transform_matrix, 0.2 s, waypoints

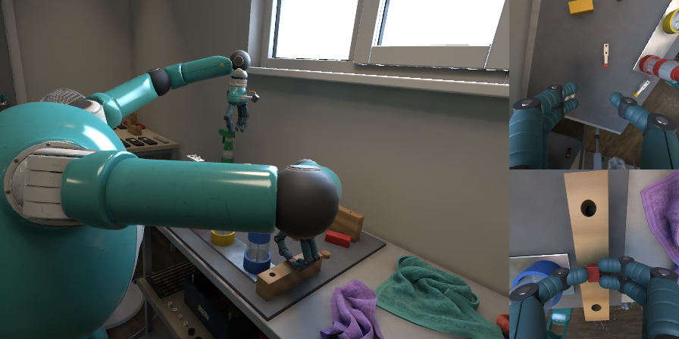R 485 -184 64, 0 0 -100, 25 -97 0, 10, tips 0 -15 128, 12 13 130, -12 13 130. L 520 319 307, 0 1 -100, -83 -56 0, 41, tips 0 29 145, 12 -29 147, -12 -29 146. Base. Camera 85 -706 510, 44 85 -31, 90 -43 8
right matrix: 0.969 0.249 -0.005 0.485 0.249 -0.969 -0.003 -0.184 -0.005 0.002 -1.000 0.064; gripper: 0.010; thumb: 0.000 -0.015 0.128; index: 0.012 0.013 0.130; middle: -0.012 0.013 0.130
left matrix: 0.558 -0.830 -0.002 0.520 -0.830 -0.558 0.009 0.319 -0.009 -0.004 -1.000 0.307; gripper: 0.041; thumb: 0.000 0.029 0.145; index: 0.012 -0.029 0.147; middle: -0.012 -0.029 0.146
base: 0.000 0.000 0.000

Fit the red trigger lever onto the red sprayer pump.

right matrix: 0.969 0.248 -0.004 0.485 0.248 -0.969 -0.002 -0.183 -0.005 0.001 -1.000 0.098; gripper: 0.000; thumb: 0.000 -0.012 0.127; index: 0.012 0.010 0.129; middle: -0.012 0.010 0.129
left matrix: 0.558 -0.830 -0.001 0.520 -0.830 -0.558 0.009 0.319 -0.008 -0.004 -1.000 0.308; gripper: 0.042; thumb: 0.000 0.030 0.145; index: 0.012 -0.030 0.147
